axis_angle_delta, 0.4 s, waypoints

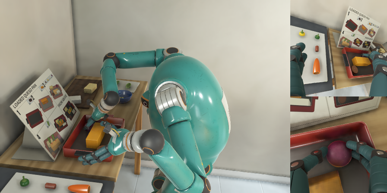R 450 44 31, 58 -19 -80, -19 -98 9, 41, tips 0 -30 145, 12 23 145, -12 33 147. L 271 476 254, 86 -35 -37, -19 -89 41, 126, tips 0 75 145, 12 -74 147, -12 -74 147. Base. Camera 2 1232 824, 12 -89 -45, -99 -16 3

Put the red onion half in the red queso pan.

right position: 0.0 0.0 0.0; rotation: 0.96 -0.27 -0.11 0.1; gripper: 4.5; thumb: 0.0 -0.3 0.0; index: 0.0 0.2 0.0; middle: 0.0 0.3 0.0
left position: 0.0 0.0 0.0; rotation: 0.10 0.99 -0.06 0.8; thumb: 0.0 0.0 0.0
base: 0.0 0.0 0.0
